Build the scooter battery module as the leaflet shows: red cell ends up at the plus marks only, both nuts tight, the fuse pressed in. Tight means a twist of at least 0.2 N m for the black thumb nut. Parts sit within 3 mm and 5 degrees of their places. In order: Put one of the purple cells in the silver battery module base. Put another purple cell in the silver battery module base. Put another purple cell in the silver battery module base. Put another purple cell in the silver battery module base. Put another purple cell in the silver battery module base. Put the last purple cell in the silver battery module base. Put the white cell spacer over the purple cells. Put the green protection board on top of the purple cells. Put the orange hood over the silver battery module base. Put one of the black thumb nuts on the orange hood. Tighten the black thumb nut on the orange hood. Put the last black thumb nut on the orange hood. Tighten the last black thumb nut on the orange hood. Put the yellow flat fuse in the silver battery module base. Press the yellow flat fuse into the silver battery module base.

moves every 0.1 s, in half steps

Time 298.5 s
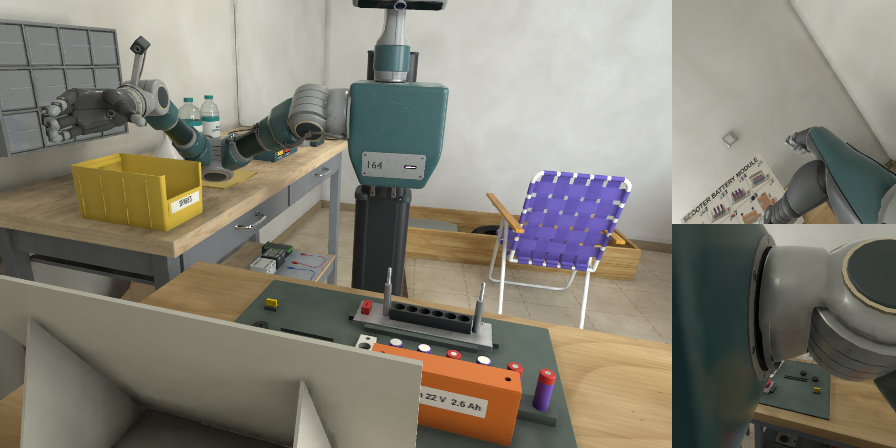C520 R411523425550519416416488447096t515488623i521606624m504606625r487607622l472604602e425566545

R503498499
R503494499
R503482499e502484501
R502466501e502466501
R504450500e500456500
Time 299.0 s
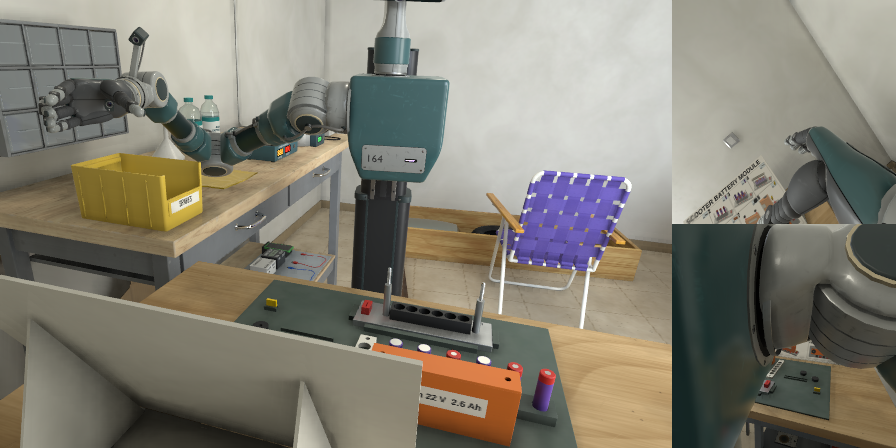C520 R411518425550519416416488447096t515488623i521606624m504606625r487607622l472604602e424562545

R504442500e496454495
R503448499e498454499
R502454501e500456500
R502460501e502460501
R504458500e502460501
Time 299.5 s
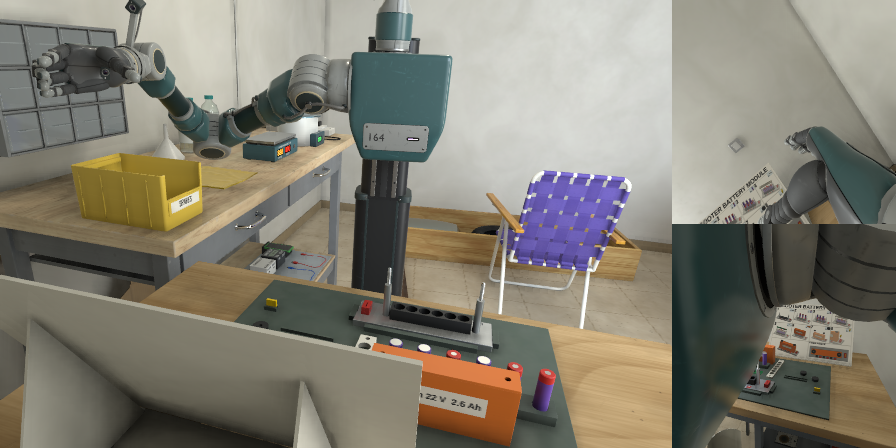C520 R411507425550519416416488447096t515488623i521606624m504606625r487607622l472604602e424550544

R503464499e504460502
R503474499e506468506
hold
hold
hold
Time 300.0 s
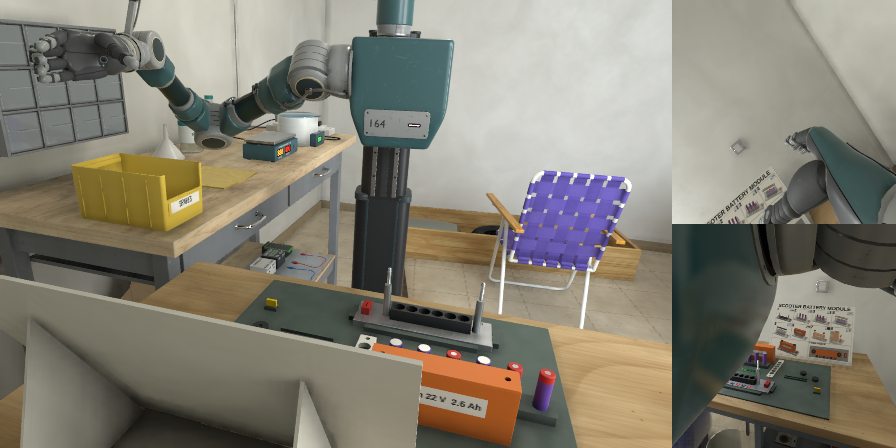C520 R411502425550519416416488447096t515488623i521606624m504606625r487607622l472604602e425544545

hold
hold
B499502499
R504498500 B497512493
B494527485
B491542476
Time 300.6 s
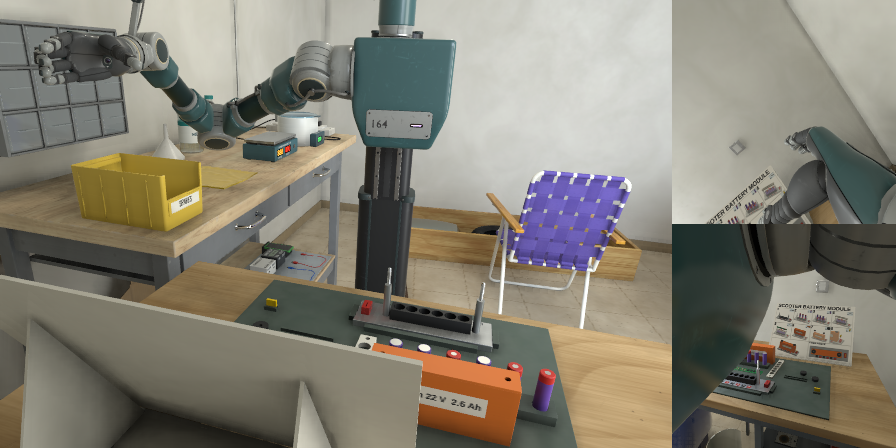C520 R412502428548519415415488449096t515488623i521606624m504606625r487607622l472604602e430544547

B488552471
B487558467
B487558468
B488552471
B491541477
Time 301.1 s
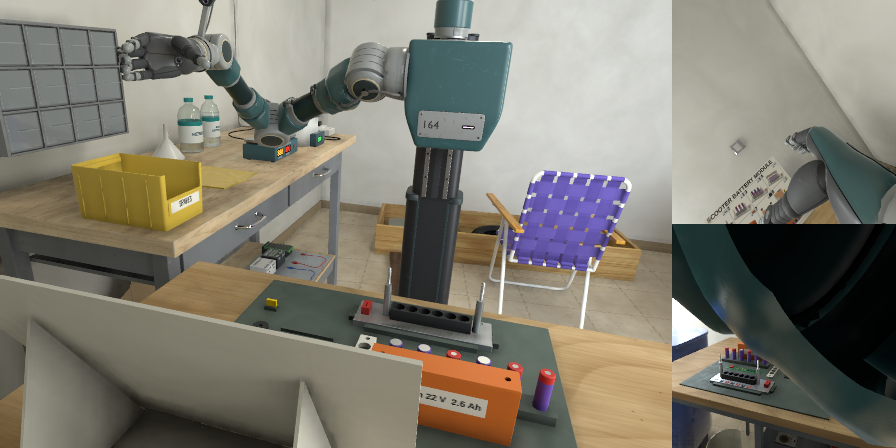C520 R435501443539519410410488459096t515488623i521606624m504606625r487607622l472604602e463544560

B494527484
hold
hold
hold
R502500496 B499502499
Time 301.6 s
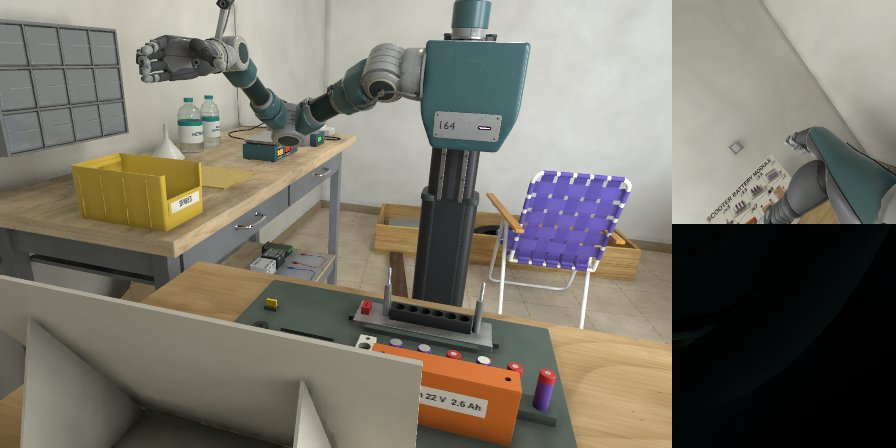C520 R439502447536519409409488461096t515488623i521606624m504606625r487607622l472604602e471544562

R512498495
R514502494
R508510493501498498500e500512491
R499522488502498496500e500518487
R500524482502498496500e500520484
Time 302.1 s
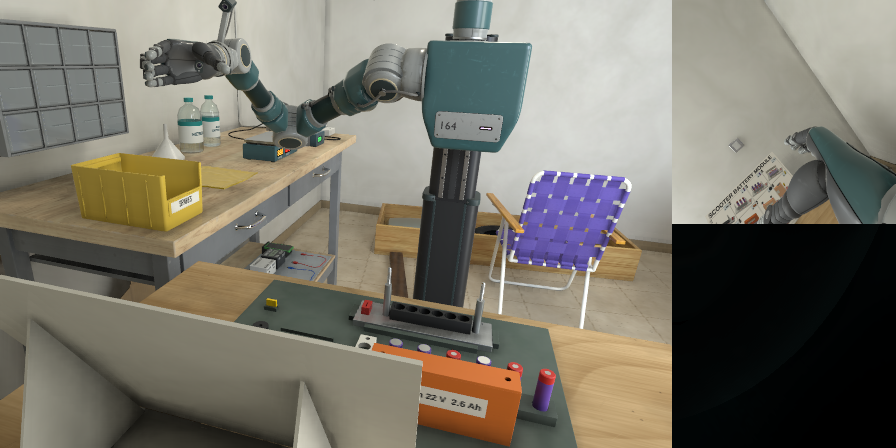C520 R440504445537519409409489461096t515488623i521606624m504606625r487607622l472604602e472546561

R509528475504496497500e499520481
R513532471504496497500e499524477
R515536467505494496500e499528472
R520538463505494496500e499530468
R524540456505492496500e496530464
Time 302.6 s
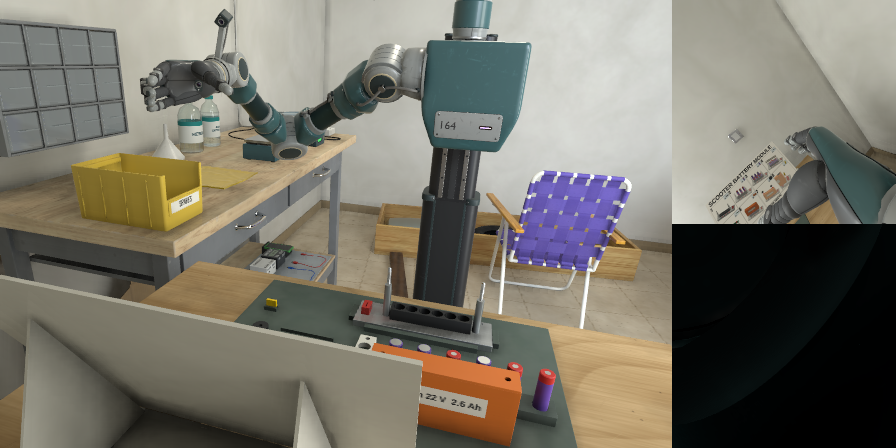C520 R443513438542521411410494456096t515488623i521606624m504606625r487607622l472604602e472552555

R532542449504490497500e497532460
R537542443505488498500e496532452
R545542438505486498500e496530448
R554540433507484499500e496528444
R564538427506482501500e494528438
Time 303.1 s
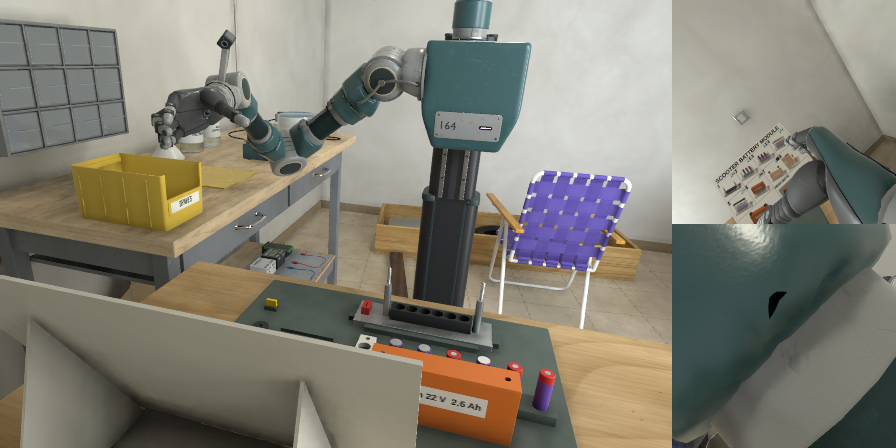C520 R452523425551523417415497447096t515488623i521606624m504606625r487607622l472604602e471560542

R572532425506480506500e494526431
R580528422506480506500e493522428
R590524421507478508500e493516424
R599520421506476510500e495510420
R608516426506476510500e494506418
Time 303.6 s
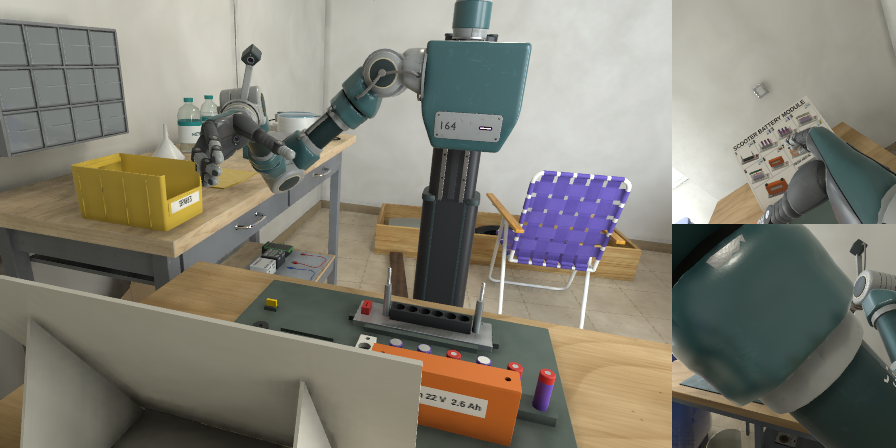C520 R475532403565532431428497430096t515488623i521606624m504606625r487607622l472604602e469565522

R615512430509474509500e495500416
R622510433510474507500e495496411
R627504436510476507500e496488410
R632504444510476507500e501484410
R634502453511476508500e502478411
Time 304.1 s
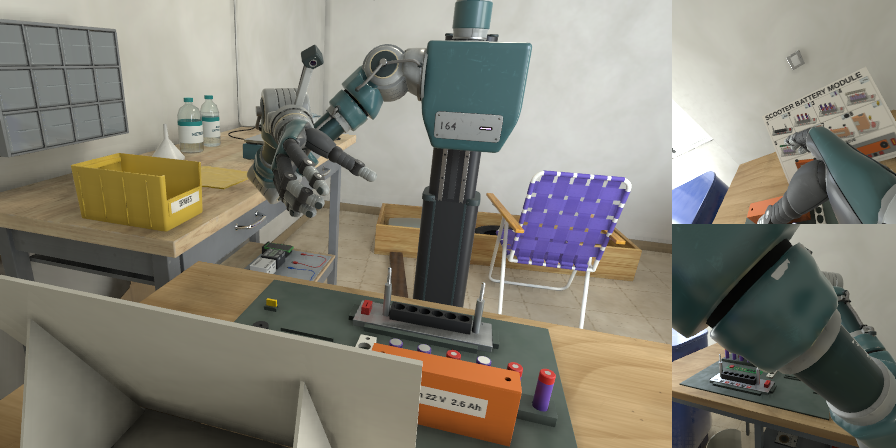C520 R507535386576542450446498416096t515488623i521606624m504606625r487607622l472604602e469563498

R632504461513478509500e501472412
R630506469512480511500e503464413
R624508476512482516500e504458416
R616510482511484517500e507452420
R605512490509488521500e506448424
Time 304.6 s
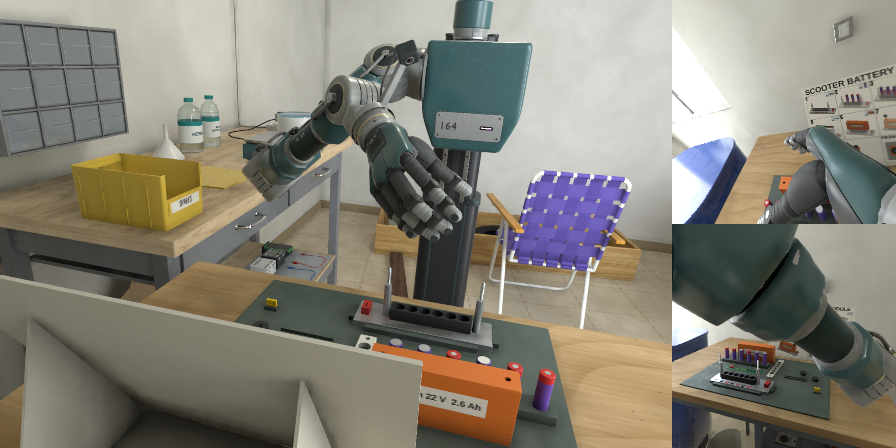C520 R540538379577555469462503408096t515488623i521606624m504606625r487607622l472604602e471554475

R593514495507490524500e507444431
R581516498506492526500e510442435
R569518498506494528500e509440441
R557522499504494527500e510440447
R546522499501496528500e509438453
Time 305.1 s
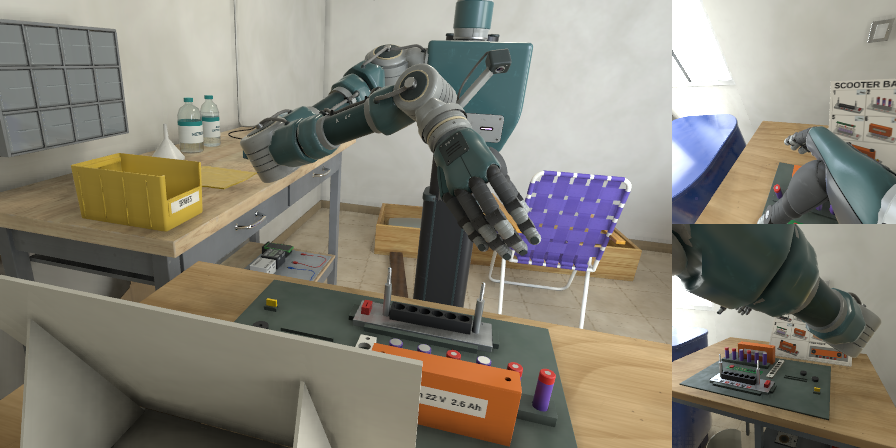C520 R559544378564573478468500405096t515488623i521606624m504606625r487607622l472604602e474539459

R532522499501500528500e510442460
R523518499499500527500e513442464
R516518500498502524500e512446470
R510516498498502524500e509450475
R504514497498502521500e509456480
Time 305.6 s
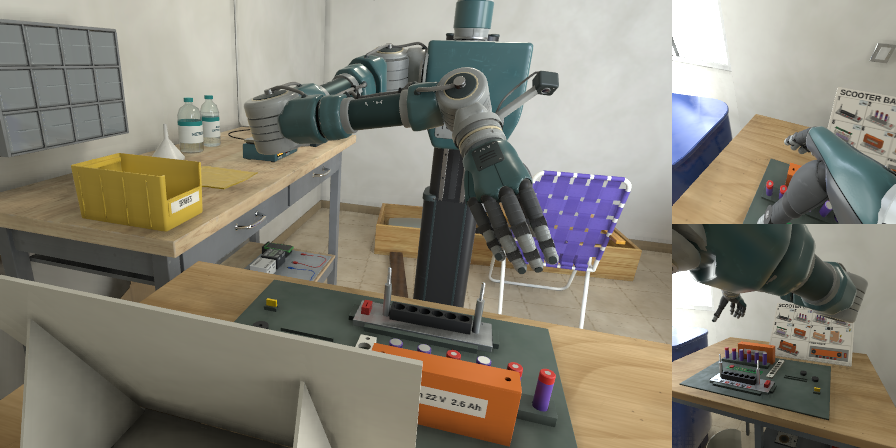C520 R563550377546586477468492406096t515488623i521606624m504606625r487607622l472604602e477525450

R500510496497502519500e509458482
R497508496496502516500e510464485
R497506496497502514500e506470489
R496506498498502512500
R498502499498502508500e506484494
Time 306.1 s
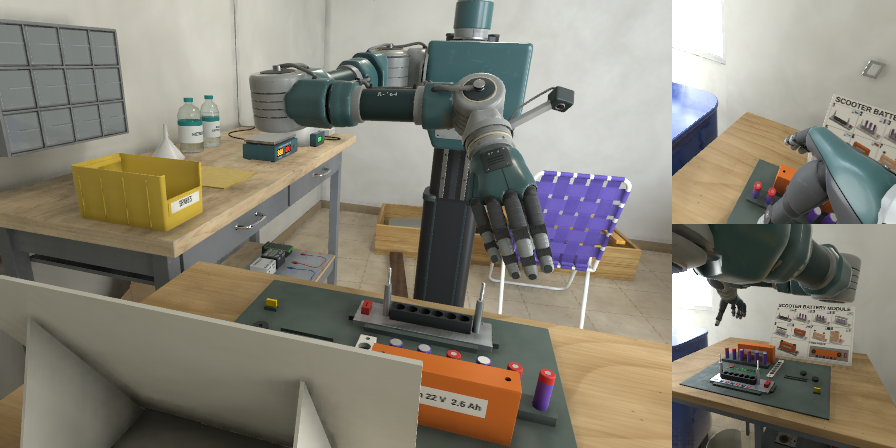C520 R562552376533591474468484407096t515488623i521606624m504606625r487607622l472604602e478516447

hold
R502500501499500502500
hold
hold
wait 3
R505498503
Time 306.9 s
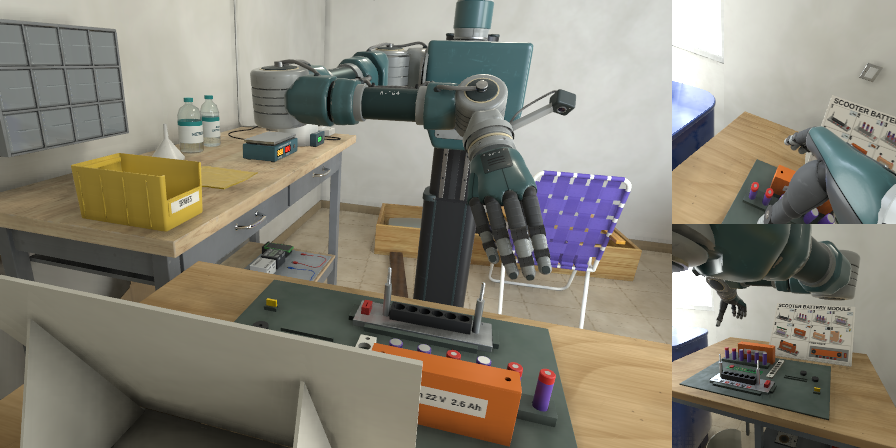C520 R561552376531591473468483407096t515488623i521606624m504606625r487607622l472604602e479515446

hold
hold
hold
R508510493505500507500
R513522484512502516500
R520534475517502523500
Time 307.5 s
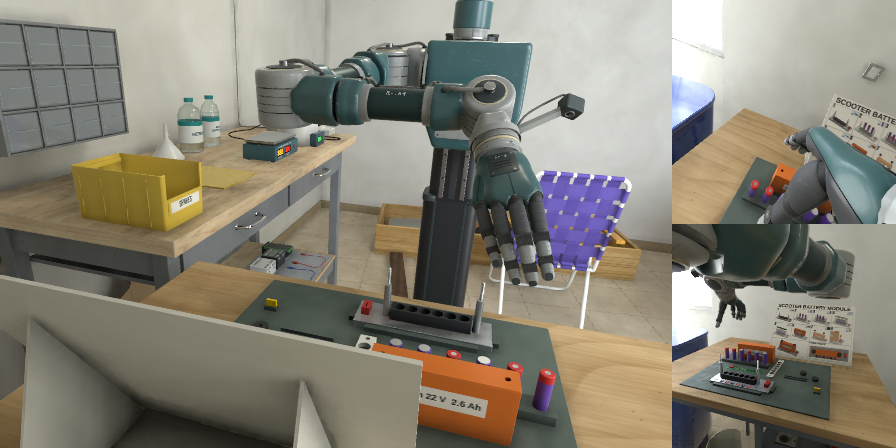C520 R562555374526594476468485406096t515488623i521606624m504606625r487607622l472604602e482514444

R523540469521502529500
R523544469522500530500e573484457
R523544469522500530500
R521544468521502529500
R522546471519502528500
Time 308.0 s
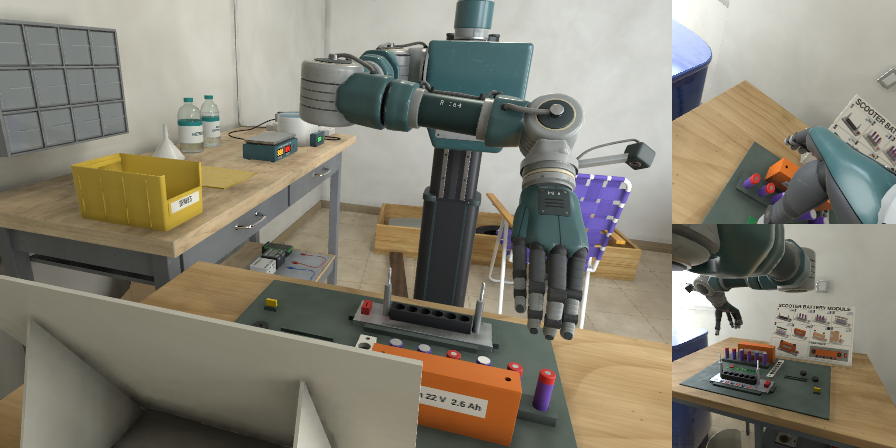C520 R567565367503600494470495405096t515488623i521606624m504606625r487607622l472604602e501512433

R517548482514500521500
R509548491508500511500
R503532499
R501510503499500502500
R501500503
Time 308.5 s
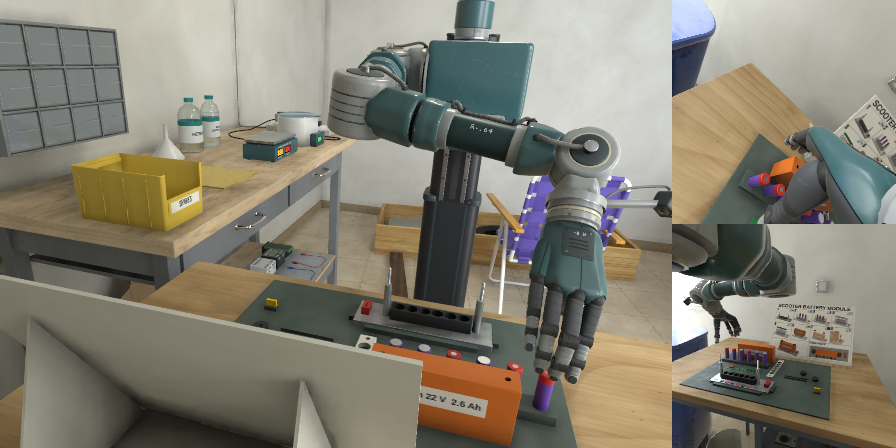C520 R569576364491600503470500405096t515488623i521606624m504606625r487607622l472604602e511515431

hold
hold
Ri499500500m500493500r500499500
Ri497500500m500467494r500480501l501492504
Ri495500500m501445473r501448487l503463506
Ri495500500m502449457r502437457l507439486
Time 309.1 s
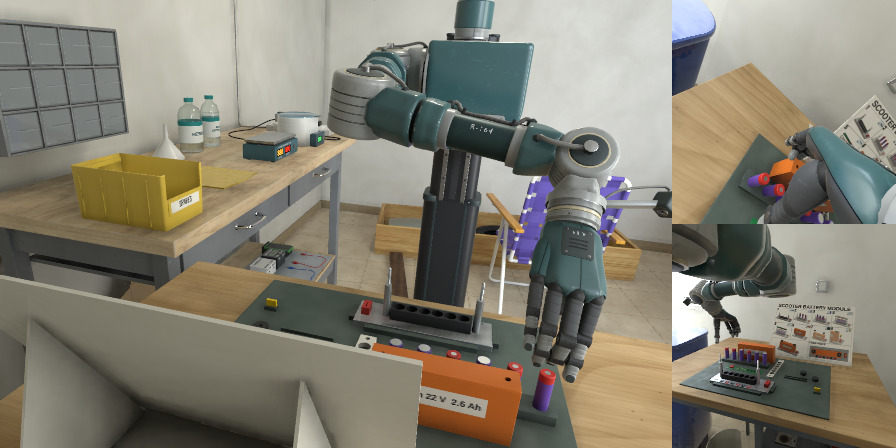C520 R569576364490600503470500405085t515488623i518605624m504571617r488582621l473591608e511515431

Rm502472461r502458447l506447460
Rm501492478r502486461l505473456
Rm500498492r501499487l501496474
Rm500500495r500500498l500500491
Rm500500496r500500498
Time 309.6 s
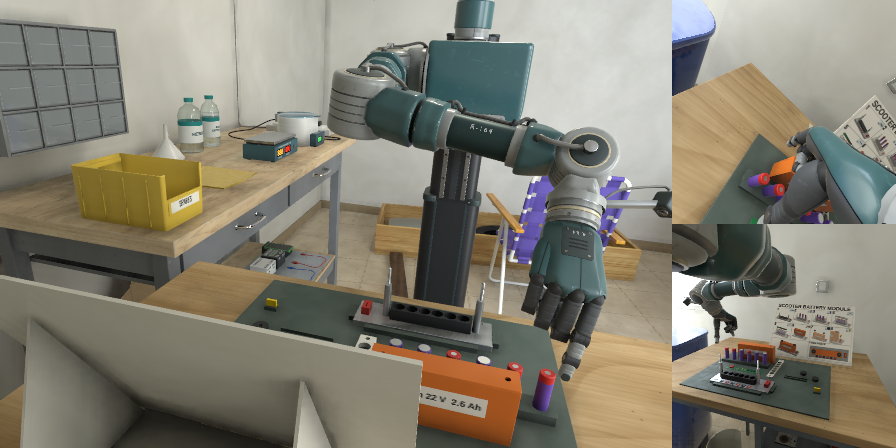C520 R569576364490600503470500405072t515488623i515605624m506543577r490540569l479539564e511515431

R501502503t500505502i500489502r500501497l500500496
R501506503t500511502i500483502
R501510503t500511501i500484501
R501512503t500512500i500489500
R501512503t500510500i500489500
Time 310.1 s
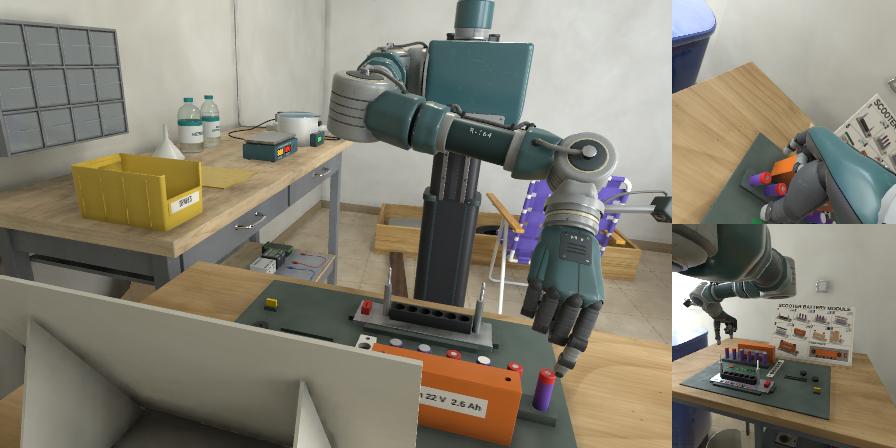C520 R569577364490600503470500405052t515499625i515588626m506544574r490540567l479539560e511516431

R501512503t500511500i500488500e503502499
R501512503t500511500i500489500e503502499
R504512502501500498500t500510500i500495500e505504498
R501512503t500510500i500496500
R501512503t500502499i500494499r500500499
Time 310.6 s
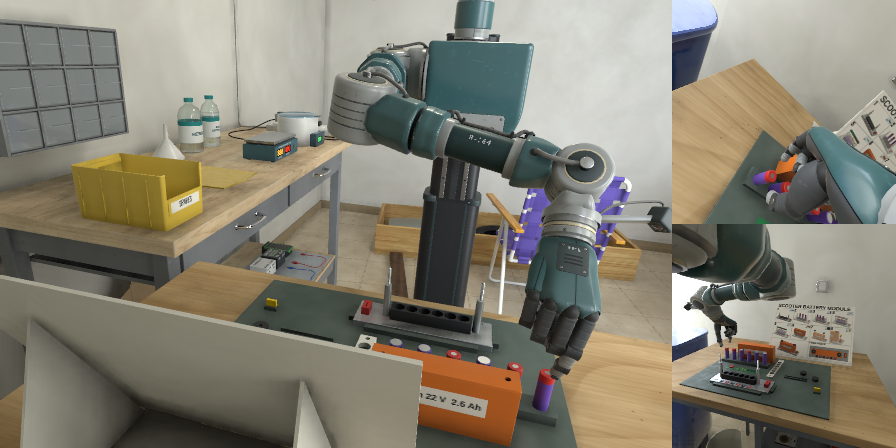C520 R569581364491600503470500405029t515515625i515574626m506543574r490540567l479539560e511517431

R501514503t501515497i502481495m500500498r500500497l500501498
R503520504t500502500i499500500m501500500r500499500l500501500
R501526503t500509499i500495499r499500500l501500500
R501532503t499496501i499510502m500500501r500500501l500500501
R501526503
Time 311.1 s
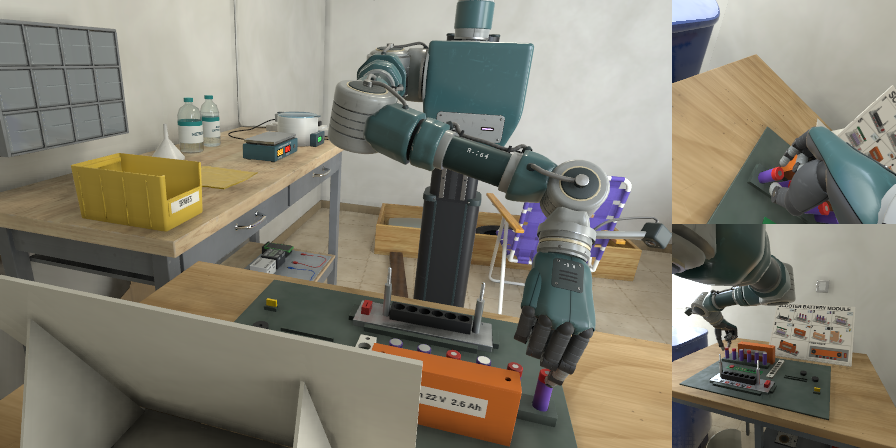C520 R568587365491600503470500405015t515525624i516566624m507543574r490540566l479539559e511521431

R501514503
hold
hold
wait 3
R500498500
hold
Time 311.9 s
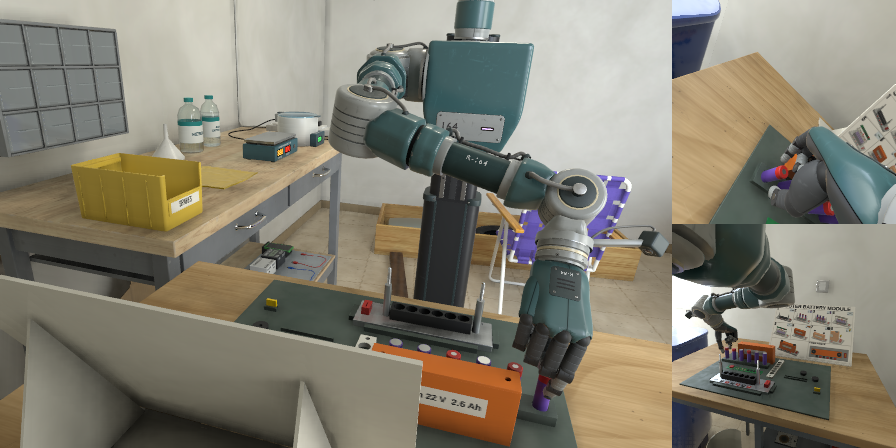C520 R568589365491600503470500405022t515521624i515572625m506543574r490540566l478539560e512522432

hold
R501500503
hold
Rt500505500i499496500
hold
Rt500505500i500496500
Rt500504500i500495500
Rt500504500i500495500
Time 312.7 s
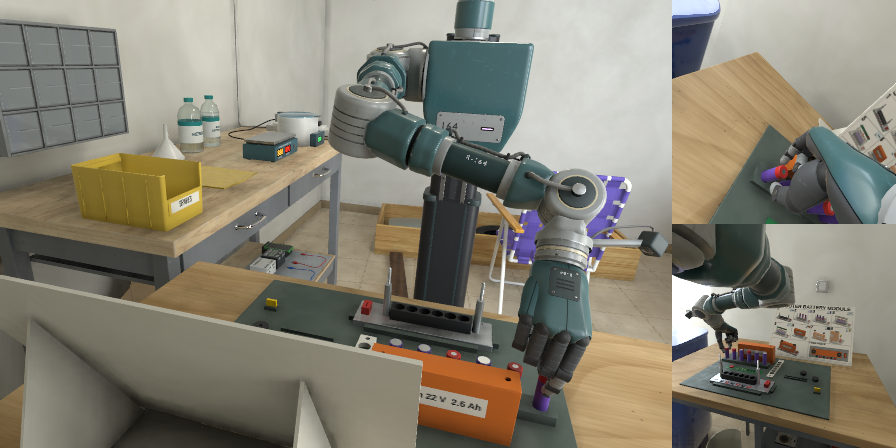C520 R568589365491600503470500405015t515526624i515569625m506543574r490540566l478539560e511522432

Rt500504500i500495500
Rt500504500i500495500
Rt500504500i501495500
Ri501495500
Rt500501500i500498500
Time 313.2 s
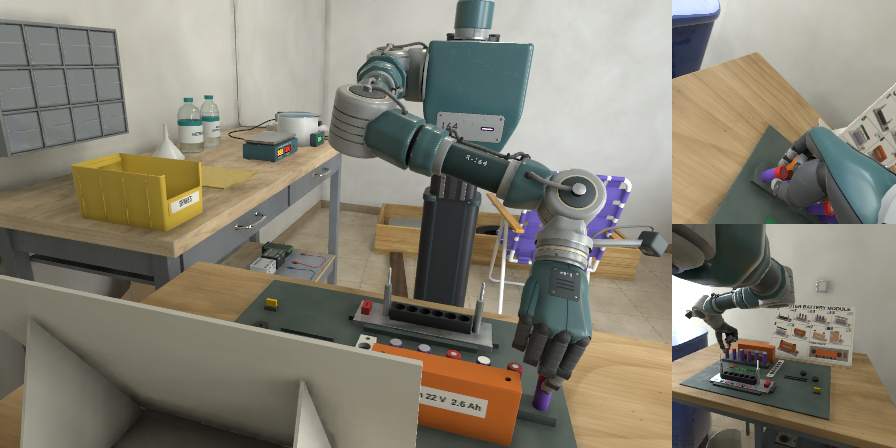C520 R568589365491600503470500405007t515531624i516562626m506543574r490540566l478539560e511522432

Rt501507498i501493498m500500499r500500499l501500499
Rt501513496i502487495m500500497r500500497l501500497
Rt502517494i503483493
Rm500500497r500500497l501500497
Rt502517494m500500497r500500497l501500498
